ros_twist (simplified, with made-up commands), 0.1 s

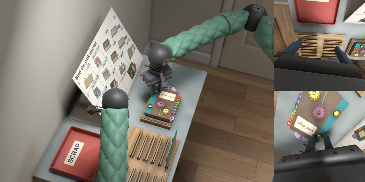R 737 -135 61, 0 0 -100, 55 83 0, 26. L 730 206 164, 0 0 -100, 0 -100 0, 110. Base. Camera 276 971 1524, 28 -56 -78, -88 -48 3

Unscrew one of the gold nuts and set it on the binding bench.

right_twist: {linear: {x: 0.000, y: 0.000, z: 0.000}, angular: {x: 0.00, y: 0.00, z: -0.03}}
right_gripper: {position: 0.000}
left_twist: {linear: {x: 0.000, y: 0.000, z: 0.000}, angular: {x: 0.00, y: 0.00, z: 0.00}}
left_gripper: {position: 0.110}
cmd_vel: {linear: {x: 0.000, y: 0.000}, angular: {z: 0.00}}
